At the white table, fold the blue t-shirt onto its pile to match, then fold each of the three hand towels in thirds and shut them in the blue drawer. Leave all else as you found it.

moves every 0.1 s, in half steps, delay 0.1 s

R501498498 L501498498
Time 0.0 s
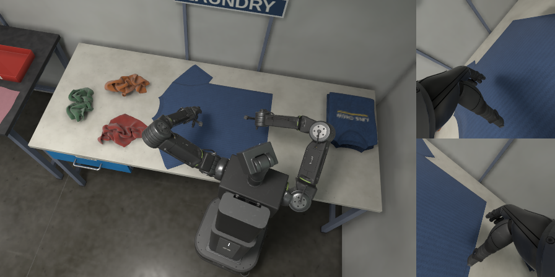C563 R575873469500600500539500592081t513490603i518589604m503590605r489590602l476588586e626798410 L488879475500600500461500408081t513510603i518411604m503410605r489410602l476412586e449789403

R501496498 L502496497
R501490498e499492502 L502490497e499492502
R501482496e499482502 L501480496e499484502
R501470496e499470502 L500470497e498472503
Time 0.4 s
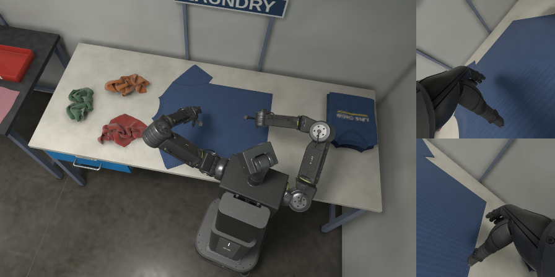C563 R575872469500600500539500592081t513490603i518589604m503590605r489590602l476588586e626798410 L489878475500600500461500408081t513510603i518411604m503410605r489410602l476412586e450788403

R501460496e499460502 L500458497e498462503
R501448498e499452502 L501448498e500450503
R501438498e500444500 L501438498e504440501
R501428498e501440498 L501430498e511430498
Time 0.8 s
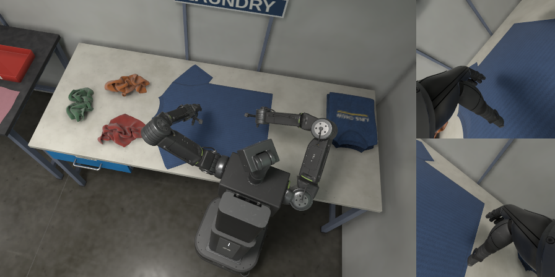C563 R575865469500600500539500592081t513490603i518589604m503590605r489590602l476588586e625792410 L489872475500600500461500408081t513510603i518411604m503410605r489410602l476412586e450783403

R502428497e501440498 L501430496e510430497
R501434496e500440500 L501434496e506436499
R501440496e499442502 L501438496e502442501
R500442497e499444502 L501440498e499444502
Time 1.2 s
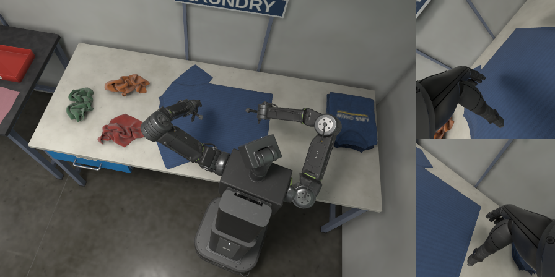C563 R575855469500600500539500592081t513490603i518589604m503590605r489590602l476588586e626782410 L489861474500600500461500408081t513510603i518411604m503410605r489410602l476412586e451772402

R501442498e499444502 L501440498e500444503
R501444498e499444502 L501442498e498446503
R502442497e499444502 L502442497e500444503
R501444496e499444502 L501444496e498446503
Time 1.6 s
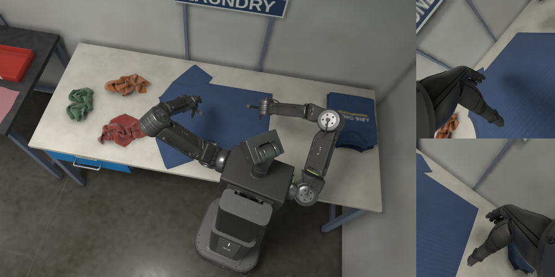C563 R575846469500600500539500592081t513490603i518589604m503590605r489590602l476588586e626773410 L488852475500600500461500408081t513510603i518411604m503410605r489410602l476412586e451763402

R501440496e499444502 L501442496e500444503
R500442497e499444502 L500442497e498444503
R501440498e499444502 L501440498e500442503
R501442498e499444502 L501442498e499444504
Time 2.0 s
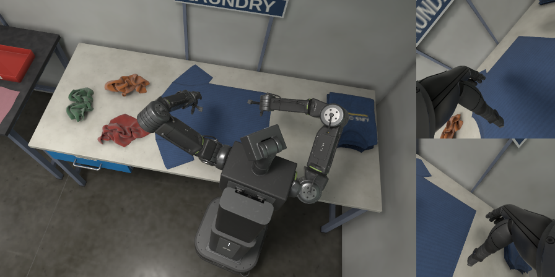C563 R575836469500600500539500592081t513490603i518589604m503590605r489590602l476588586e626764410 L488843475500600500461500408081t513510603i518411604m503410605r489410602l476412586e451754402

R502442497e500444500 L502440497e500444503
R502440497e500444500 L502440497e502442501
R501442496e500444500 L501442496e499444502
R501442496e499444502 L501442496e499444502
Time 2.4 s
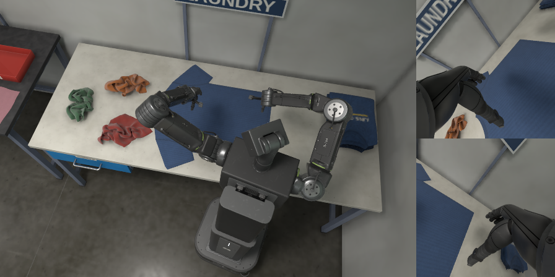C563 R575827469500600500539500592081t513490603i518589604m503590605r489590602l476588586e626755410 L489834475500600500461500408081t513510603i518411604m503410605r489410602l476412586e451744402

R501442496e499444502 L501442496e498446503
R501440498e499444502 L501440498e500444503
R501442498e499444502 L501442498e500444503
R501442498e499446502 L501442498e500444503
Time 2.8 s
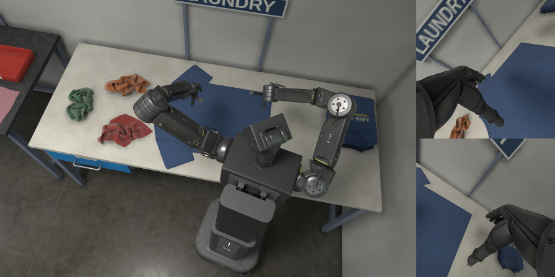C563 R575817469500600500539500592081t513490603i518589604m503590605r489590602l476588586e626743410 L488823475500600500461500408081t513510603i518411604m503410605r489410602l476412586e451733402

R502444497e499446502 L502444497e498446503
R501444496e499446502 L502444497e498446503
R501444496e499446502 L501444496e498446503
R501446496e499446502 L501444496e498448503
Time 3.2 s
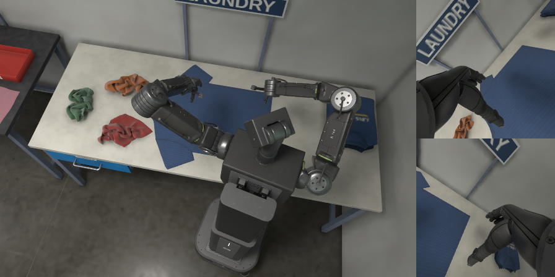C563 R575809469500600500539500592081t513490603i518589604m503590605r489590602l476588586e626737410 L489816475500600500461500408081t513510603i518411604m503410605r489410602l476412586e451726402

R502450497e498448503 L501450496e492452504
R502458497e496452505 L502458497e488462506
R502468497e496464505 L502468497e490472507
hold
